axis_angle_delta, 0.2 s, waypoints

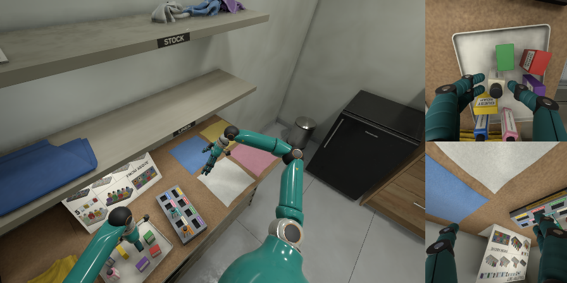R 600 -253 158, 33 41 -85, -79 62 0, 126, tips 0 -75 146, 12 74 147, -12 74 147. L 507 203 71, 0 0 -100, -100 -1 0, 39, tips 0 29 146, 12 -27 147, -12 -27 147. Base. Camera 115 185 949, 50 -51 -70, -68 -74 5

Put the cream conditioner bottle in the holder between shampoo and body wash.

left position: 0.0 0.0 0.0; rotation: 0.10 0.30 0.95 0.8; gripper: 3.7; thumb: 0.0 -0.2 0.0; index: 0.0 0.3 0.0; middle: 0.0 0.2 0.0
